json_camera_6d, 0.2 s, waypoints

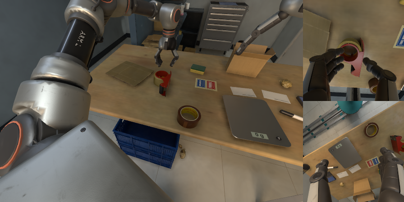R 318 -122 327, 0 70 71, -76 -46 46, 126, tips 0 -75 145, 23 74 147, 0 74 147, -23 74 147. L 83 -217 719, 0 71 71, 96 21 -20, 47, tips 0 33 144, 23 -32 146, 0 -32 146, -23 -32 146. Base. Camera 495, 0 -70 -71
{"right": {"position": [0.318, -0.122, 0.327], "rotation": [-0.651, 0.542, -0.531, -0.759, -0.465, 0.456], "gripper": 0.126, "thumb": [0.000, -0.075, 0.145], "index": [0.023, 0.074, 0.147], "middle": [0.000, 0.074, 0.147], "ring": [-0.023, 0.074, 0.147]}, "left": {"position": [0.083, -0.217, 0.719], "rotation": [0.292, -0.677, 0.676, 0.957, 0.209, -0.204], "gripper": 0.047, "thumb": [0.000, 0.033, 0.144], "index": [0.023, -0.032, 0.146], "middle": [0.000, -0.032, 0.146], "ring": [-0.023, -0.032, 0.146]}, "base": [0.000, 0.000, 0.000]}

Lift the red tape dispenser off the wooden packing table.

{"right": {"position": [0.317, -0.122, 0.326], "rotation": [-0.651, 0.542, -0.531, -0.759, -0.465, 0.455], "gripper": 0.126, "thumb": [0.000, -0.075, 0.145], "index": [0.023, 0.074, 0.147], "middle": [0.000, 0.074, 0.147], "ring": [-0.023, 0.074, 0.147]}, "left": {"position": [0.086, -0.205, 0.737], "rotation": [0.287, -0.684, 0.671, 0.958, 0.207, -0.199], "gripper": 0.054, "thumb": [0.000, 0.037, 0.145], "index": [0.023, -0.035, 0.146], "middle": [0.000, -0.035, 0.146], "ring": [-0.023, -0.035, 0.146]}, "base": [0.000, 0.000, 0.000]}
